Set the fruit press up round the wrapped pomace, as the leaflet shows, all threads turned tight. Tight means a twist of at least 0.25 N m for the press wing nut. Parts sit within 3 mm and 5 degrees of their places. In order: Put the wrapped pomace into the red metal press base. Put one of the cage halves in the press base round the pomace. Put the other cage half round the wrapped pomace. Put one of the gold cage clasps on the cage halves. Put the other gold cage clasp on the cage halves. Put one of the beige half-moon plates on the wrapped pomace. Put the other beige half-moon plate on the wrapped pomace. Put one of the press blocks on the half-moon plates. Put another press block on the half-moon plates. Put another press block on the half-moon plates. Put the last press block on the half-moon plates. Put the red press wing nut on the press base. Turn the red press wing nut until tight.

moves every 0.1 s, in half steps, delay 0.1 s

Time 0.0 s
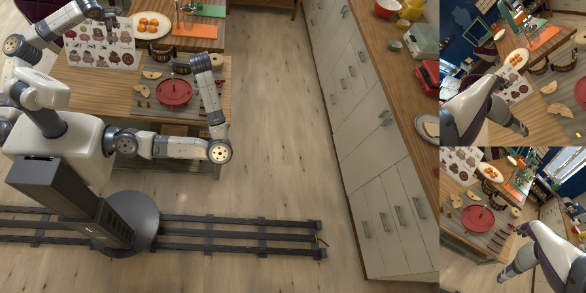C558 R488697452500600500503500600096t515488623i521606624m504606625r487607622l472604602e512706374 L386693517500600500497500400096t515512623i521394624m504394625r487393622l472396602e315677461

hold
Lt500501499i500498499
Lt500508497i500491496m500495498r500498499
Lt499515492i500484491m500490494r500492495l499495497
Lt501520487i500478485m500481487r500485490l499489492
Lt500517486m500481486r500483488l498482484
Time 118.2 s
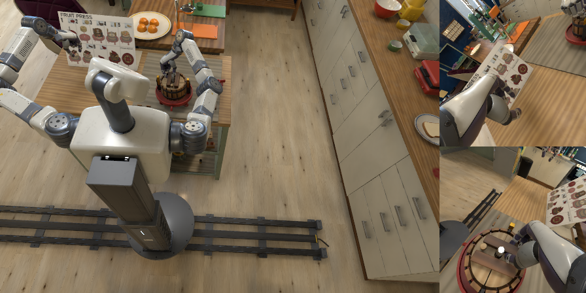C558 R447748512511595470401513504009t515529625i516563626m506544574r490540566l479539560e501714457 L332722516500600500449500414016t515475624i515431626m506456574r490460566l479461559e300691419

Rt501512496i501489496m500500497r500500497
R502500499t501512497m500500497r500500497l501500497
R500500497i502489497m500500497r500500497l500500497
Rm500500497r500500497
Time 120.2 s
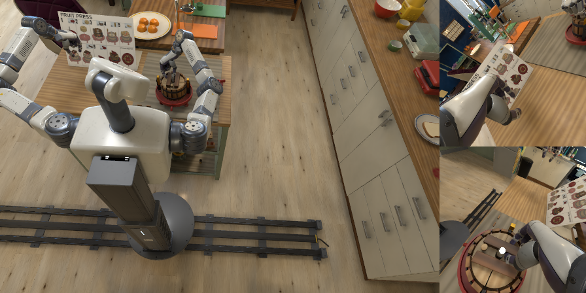C558 R447747511511595470401513504013t515527624i516566626m506545564r490541557l478541551e501715457 L332722516500600500449500414016t515475624i515431626m506456574r490460566l479461559e300691419

Rr500499504l501497503
Rm500498505l500498505
Rm500499504r500500506
R500498500m500497505l500500503
R500494500m500499504
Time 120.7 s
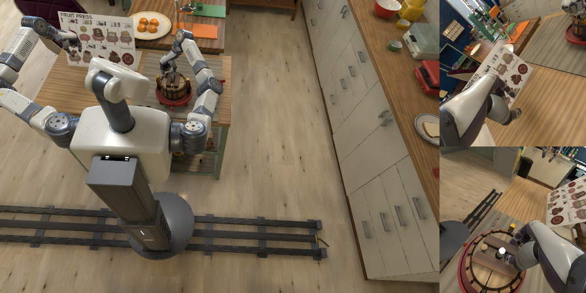C558 R447747511511595470401513504013t515527624i516567626m506544569r490540563l478539556e501714457 L332722516500600500449500414016t515475624i515431626m506456574r490460566l479461559e300691419

R500484500r500500502l501500502
R500472500m500500502
R503460500500504500500m500501502l500500502
R508452501500508500500
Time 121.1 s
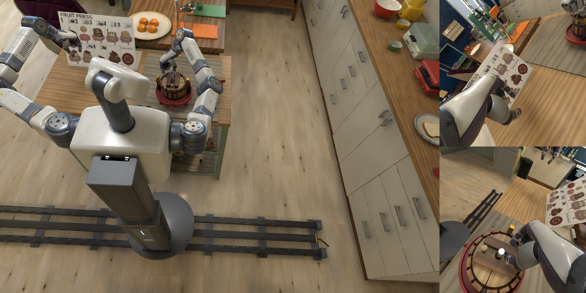C558 R447744511511595470401513504012t515527624i516567626m506542572r490540565l479539558e501713457 L332722516500600500449500414016t515475624i515431626m506456574r490460566l479461559e300691419

R526448502500520500500t500495500i499505499
R547454501500534500500e561492486
R575472499500550497500m500500501
R600494496500562497500i500501500
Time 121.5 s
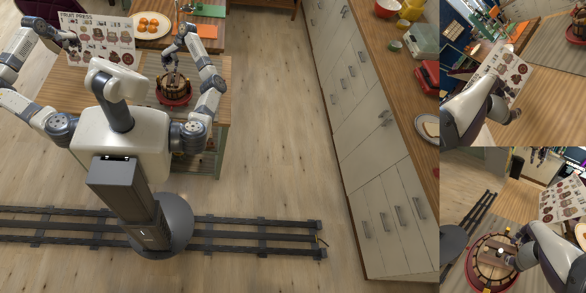C558 R452734511506595469403513521019t515523624i515571625m506543574r490540566l478539559e512711455 L332722516500600500449500414016t515475624i515431626m506456574r490460566l479461559e300691419

R612518492500566497500
R615536490500568497500
R608552487500566497500
R603562486499566498500
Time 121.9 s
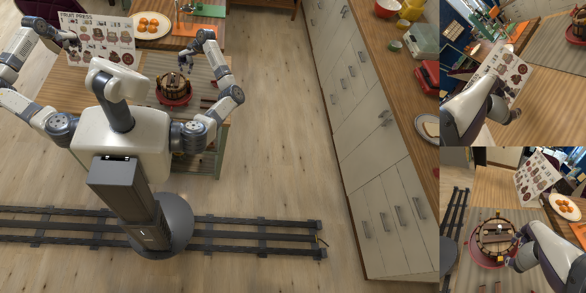C558 R474738510494595470422515561020t515522624i515571625m507543574r490540566l478539559e534719442 L332722516500600500449500414016t515475624i515431626m506456574r490460566l479461559e300691419

R596572484499564498500
R592578484500564497500
R583586483499562496500
R576592483498562497500e549518424
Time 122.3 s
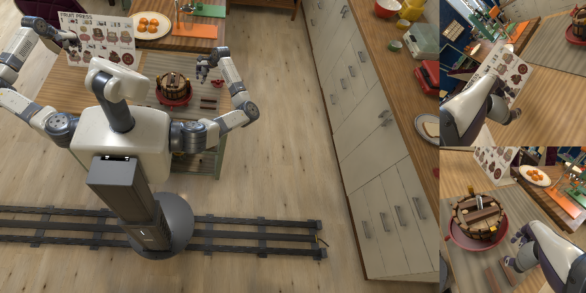C558 R492752508482595475457515589020t515522624i515571625m507543574r490540566l478539559e547725425 L332722516500600500449500414016t515475624i515431626m506456574r490460566l479461559e300691419

R567594484499560498500
R556588485499554498500
R541572488499544498500
R524548493499528498500
